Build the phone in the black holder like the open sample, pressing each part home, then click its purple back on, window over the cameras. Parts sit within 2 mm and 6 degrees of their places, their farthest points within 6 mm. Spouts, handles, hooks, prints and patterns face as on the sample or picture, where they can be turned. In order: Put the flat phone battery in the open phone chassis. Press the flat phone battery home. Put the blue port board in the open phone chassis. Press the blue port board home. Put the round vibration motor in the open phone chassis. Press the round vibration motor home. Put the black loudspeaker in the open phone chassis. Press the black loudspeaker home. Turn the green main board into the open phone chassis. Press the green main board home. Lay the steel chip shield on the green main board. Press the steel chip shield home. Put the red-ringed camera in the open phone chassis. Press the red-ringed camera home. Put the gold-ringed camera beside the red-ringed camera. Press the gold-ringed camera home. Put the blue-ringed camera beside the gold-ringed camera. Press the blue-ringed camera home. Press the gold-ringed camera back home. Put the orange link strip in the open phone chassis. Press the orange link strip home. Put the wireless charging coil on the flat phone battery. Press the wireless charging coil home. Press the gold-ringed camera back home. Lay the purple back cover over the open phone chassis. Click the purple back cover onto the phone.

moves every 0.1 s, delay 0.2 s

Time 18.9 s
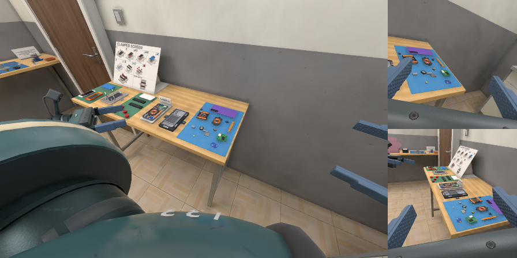C543 R573549288432507573568472567110e597604203 L447565335589507546546483413110e407595243

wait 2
B500502499
B500505498
B501508498
B501510497
B502513496
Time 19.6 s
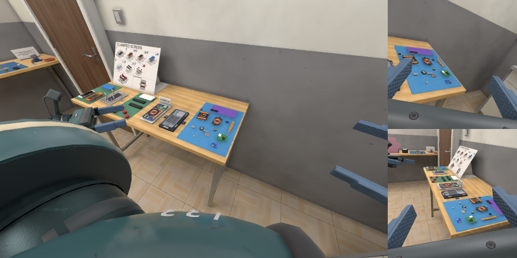C543 R573549288432507573568472567110e597604204 L447565335589507546546483413110e407595244

B502515495
B502517495
B501519494
B502521494
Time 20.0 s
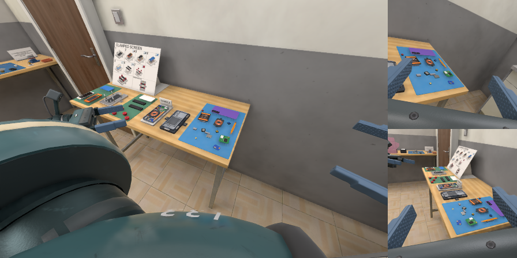C543 R573549288432507573568472567110e597604203 L447565335589507546546483413110e407595243

B502524493
B503526492
B503528491
B503529491
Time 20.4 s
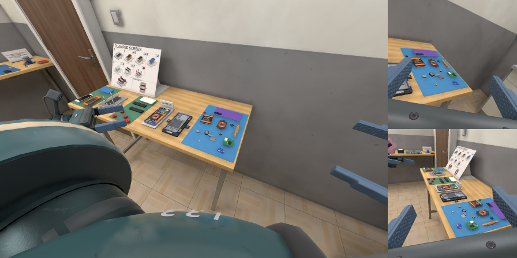C543 R573549288432507573568472567110e597604203 L447565335589507546546483413110e407595243

B503531490
B504533490
B504535489
B504536489
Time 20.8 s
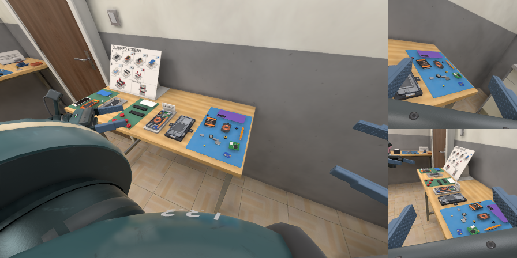C543 R573549288432507573568472567110e597604204 L447565335589507546546483413110e407595244

B504536489
B504537488
B504539488
B504540488
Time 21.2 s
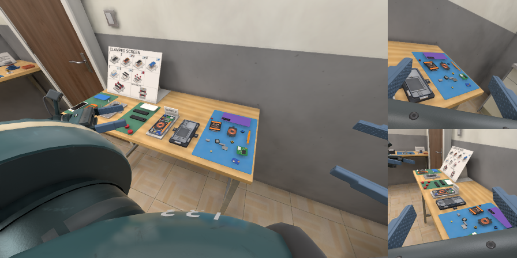C543 R573549288432507573568472567110e597604204 L447565335589507546546483413110e407595244

B504541487
B504541487
B505542487
B505542487
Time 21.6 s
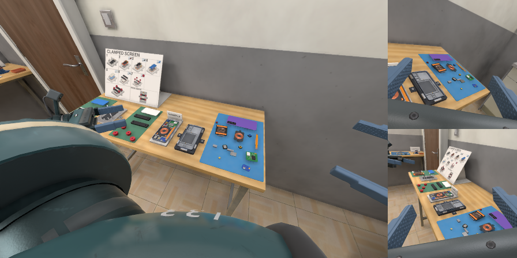C543 R573549288432507573568472567110e597604203 L447565335589507546546483413110e407595243

B505542487
B504541487
B504541487
B504541487
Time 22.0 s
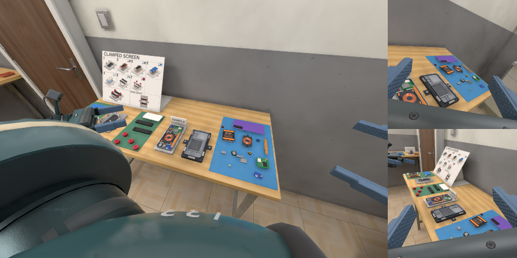C543 R573549288432507573568472567110e597604203 L447565335589507546546483413110e407595244

B504540488
B504540488
B504538488
B504538488
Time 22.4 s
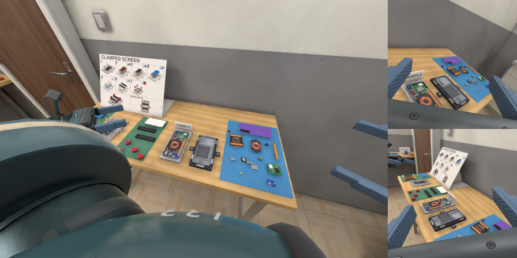C543 R573549288432507573568472567110e597604203 L447565335589507546546483413110e408595243

B504537489
B504535489
B504534489
B504533490
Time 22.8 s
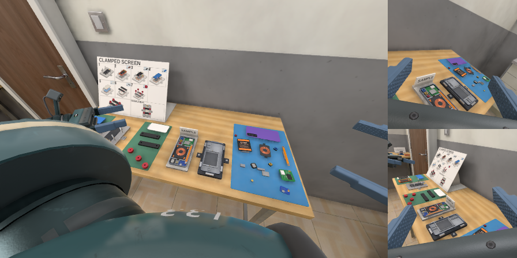C543 R573549288432507573568472567110e597604203 L447565335589507546546483413110e408595243

B503531491
B503529491
B503528491
B503526492
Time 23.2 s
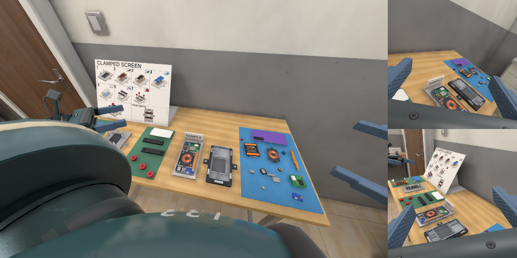C543 R573549288432507573568472567110e597604203 L447565335589507546546483413110e408595243

B502523493
B502521493
B502519494
B502517495
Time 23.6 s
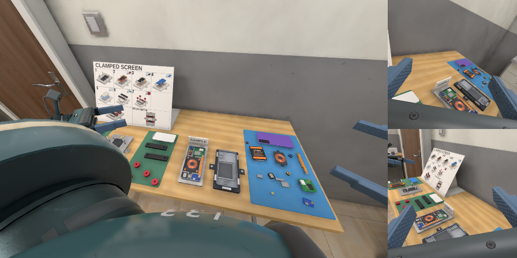C543 R573549288432507573568472567110e597604203 L447565335589507546546483413110e408595243

B501514496
B501512496
B501510497
B501507498
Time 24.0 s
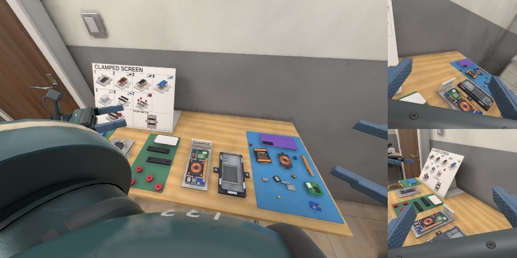C543 R573549288432507573568472567110e597604203 L447565335589507546546483413110e407595244

B501505499
hold
hold
hold
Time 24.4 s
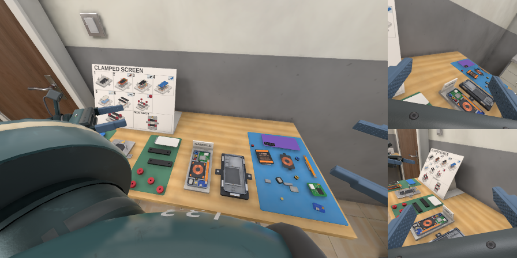C543 R573549288432507573568472567110e597603203 L447565335589507546546483413110e407595243

hold
R500502500 L500502500
R500506500e500505500 L500506500e500505500
R500507500e501507501 L500507500e500508500
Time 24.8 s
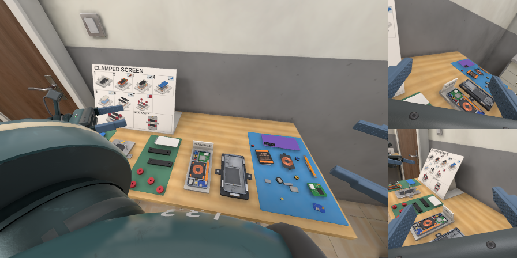C543 R573549288432507573568472567110e596604203 L447565335589507546546483413110e408595243

hold
hold
hold
hold
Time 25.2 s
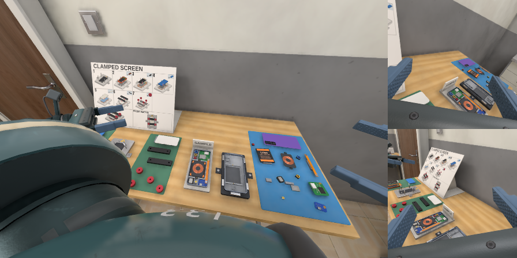C543 R573548288432507573568472567110e597603203 L447565335589507546546483413110e407595243

R500502501499501500500
R500503503498503500500
R501507506494506500500
R501512510491509500500
R501516513488511500500
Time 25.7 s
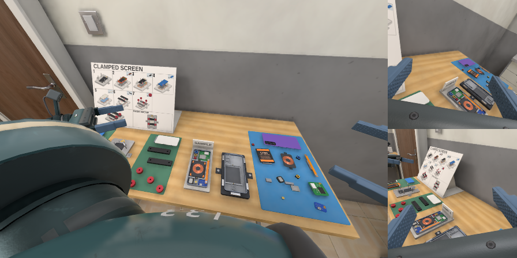C543 R573549289434509574570473566110e597603203 L447565335589507546546483413110e407595243

R502517514487512500500
R503517514487513499500
R502517514487513499500
R502518514487513500500
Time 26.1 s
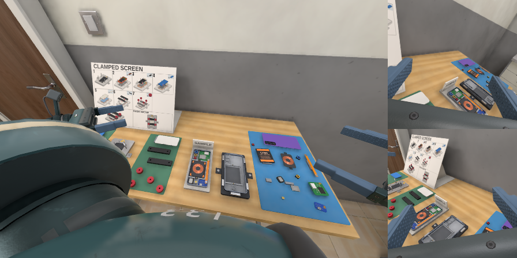C543 R574556294446523581580484557110e600601202 L447565335589507546546483413110e408595243

R502518514487514500500
R502518514487514499500
R502517514487513499500
R502518514487513500500
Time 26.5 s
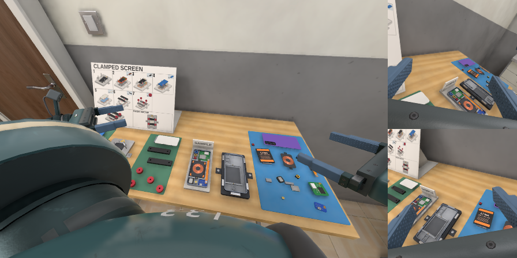C543 R574564300463539584590493543110e602599207 L447565335589507546546483413110e407595243

R502518514487513500500
R502517514487513500500
R502517514487513500500
R502518513487513499500e494496527
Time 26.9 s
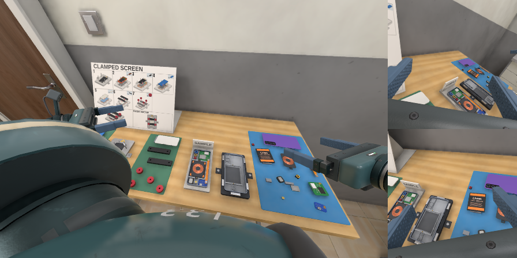C543 R575571306479555581597499526110e602597216 L447565335589507546546483413110e407595244

R503518513486513499500e493495527
R502518514487513500500e499490525
R502518514487513500500e505484522
R502517513488512500500e507482520
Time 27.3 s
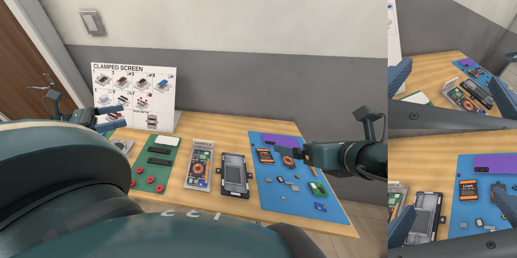C543 R576579312494570571600501507110e600595227 L447565335589507546546483413110e407595243

R501514511490510500500e506483518
R501510507493507499500e505487512
R501505504496504500500e504491507
R501502501498502500500e503495502
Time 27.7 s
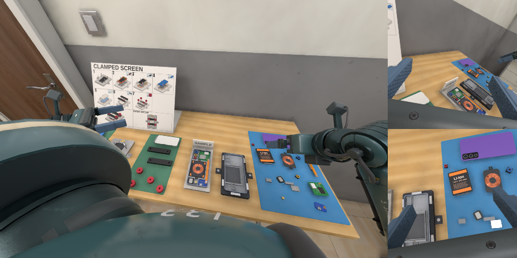C543 R577586317505580559600501490110e603588234 L447565335589507546546483413110e407595243

hold
hold
hold
R500503502500499500469
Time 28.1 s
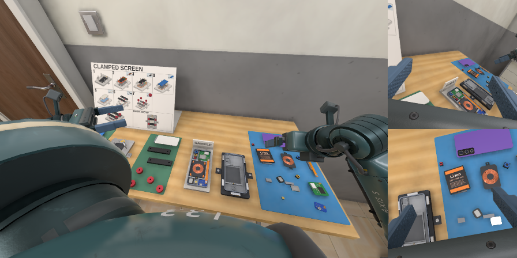C543 R577587318507582557599500488110e604587235 L447565335589507546546483413110e407595243

R501507505e505496498
R502517512500499500500e508495495
R504527518501498500500
R505535522501497500500
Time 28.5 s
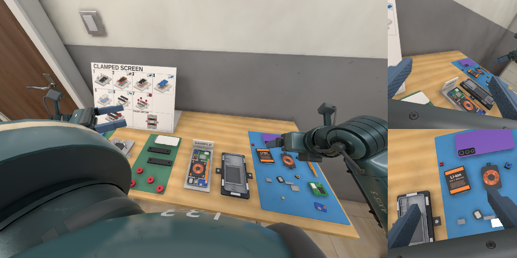C543 R578590320507582557599500489086e605585234 L447565335589507546546483413110e408595244

R505538524501497500500
R505538526501497500500
R505539525501497500500
R504536524501497500500
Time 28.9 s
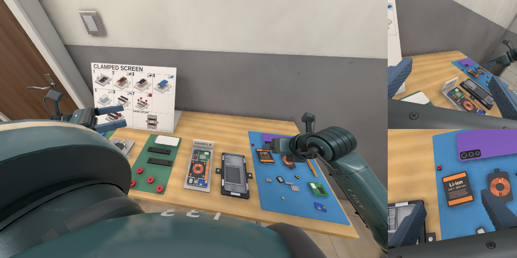C543 R580606330504581558600500493079e603588233 L447565335589507546546483413110e408595243

R504532521
R502522515500498499500
R501512508
hold
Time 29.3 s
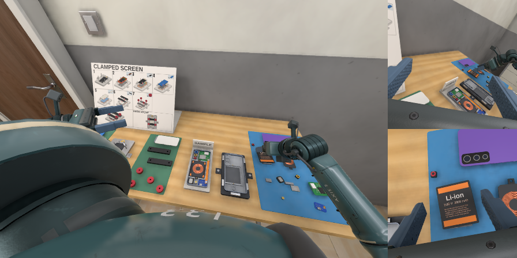C543 R582619339503581558600500496079e599590236 L447565335589507546546483413110e408595243

hold
R500500500
hold
R500501500500500501496
R500505500
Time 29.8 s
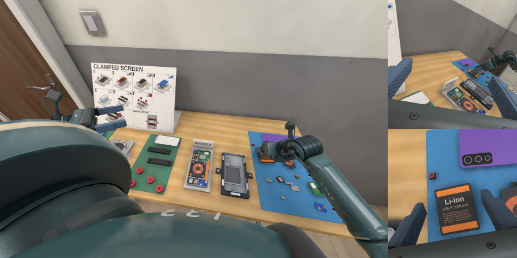C543 R582620339503581558600499496079e599590236 L447565335589507546546483413110e408595243

R501509500501500500496
R501510500501500500496
R501508500
R500506500500500500496
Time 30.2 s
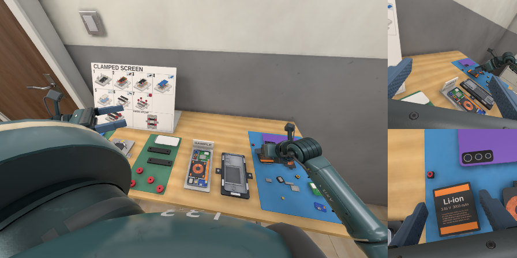C543 R582623339502581559600500496071e598591235 L447565335589507546546483413110e408595243

R500505500
hold
R500501500
R500500500500500500496
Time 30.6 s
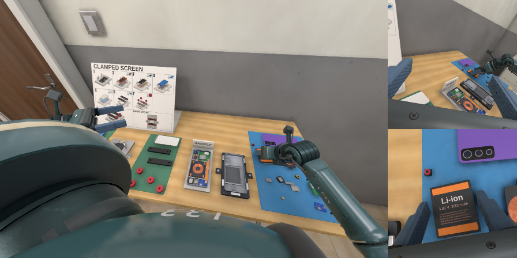C543 R582625339502581559600500496067e598592235 L447565335589507546546483413110e408595243

hold
R500500500500500500496
hold
R500500500500500500496
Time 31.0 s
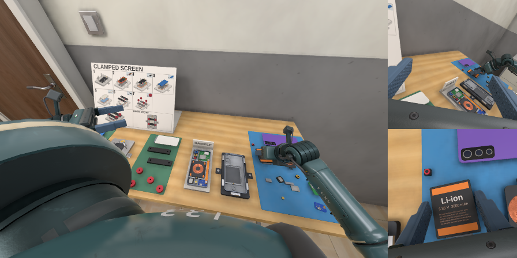C543 R582625339502581559600500496061e598592235 L447565335589507546546483413110e408595243

hold
R500500500500500500496
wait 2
R500496500
R499491499
R497486498500501500500
R493484496
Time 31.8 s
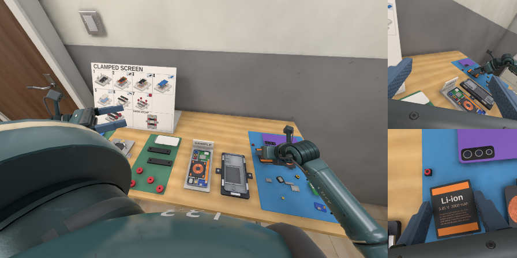C543 R582623339502581559600500496060e598591235 L447565335589507546546483413110e408595243

R484486491500502500500
R474491485500502500500
R466496481500503500500
R462499479500503500500
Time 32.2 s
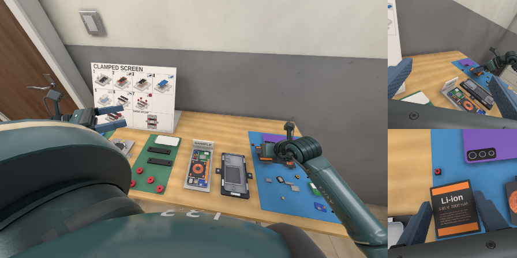C543 R575618335504581559600500494060e598592235 L447565335589507546546483413110e408595243

R460500478500503500500e490510498
R461502478500503500500e499500502
R462503479500503500500e506491507
R463505479500503501500e507487511
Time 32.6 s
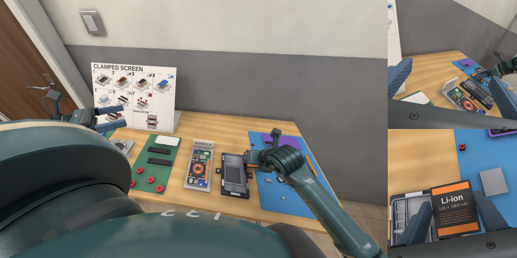C543 R559618326506581559599500489060e595595234 L447565335589507546546483413110e408595244

R465507479499503501500e503489513
R468507481499502500500e500490513
R478505487500502500500e499492511
R488502494e500495507
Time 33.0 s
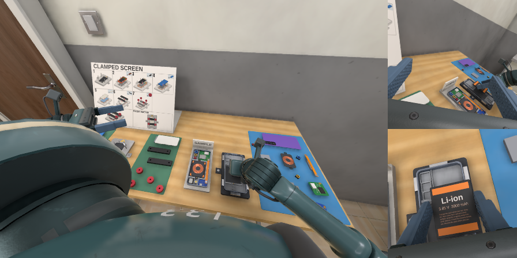C543 R545620318509581558599500485060e596590239 L447565335589507546546483413110e407595243

R496501498e500498503
Re500499501
hold
hold
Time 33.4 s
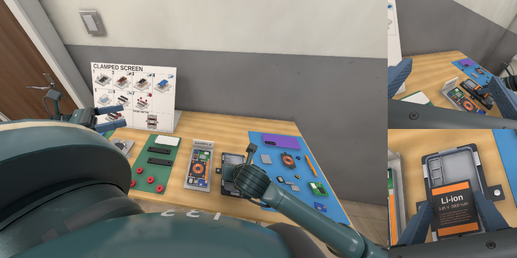C543 R541621316509581558599500484060e596589241 L447565335589507546546483413110e407595243

R500502500e502497501
R500503500e504495502
R501504500e504494503
R501503500500500500510e504494503
R500502500500500500504
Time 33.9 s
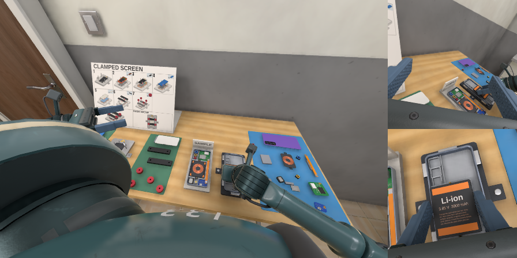C543 R542622316509581558599500484060e597587242 L447565335589507546546483413110e407595243

hold
hold
hold
hold
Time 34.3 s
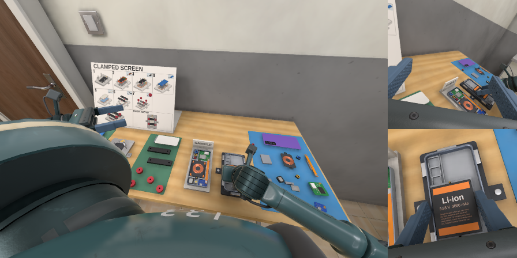C543 R542622316509581558599500484064e598586242 L447565335589507546546483413110e407595244

R500498500497500501500
R500496500493500501496
R500496500489500502500
R500499499486500502496
R500501498485500502500
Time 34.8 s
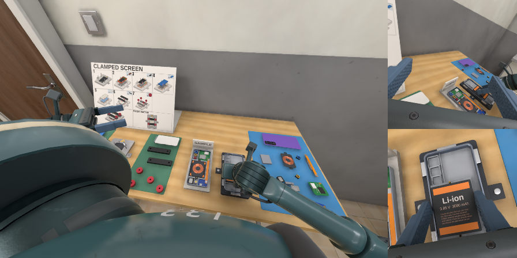C543 R542621316508586551599500484060e597585244 L447565335589507546546483413110e407595243

R500501498485500503496
R499502498484500503500
R500501499484500502496
R500501499484500502500
